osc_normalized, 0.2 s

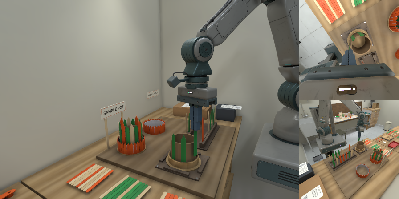R 315 325 166, 0 0 -100, 96 -27 0, 1. Camera 110 801 363, 61 -76 -21, -78 -62 -4

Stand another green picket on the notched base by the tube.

[0.008, 0.005, -0.043, -0.001, -0.004, -0.001, 1.00]
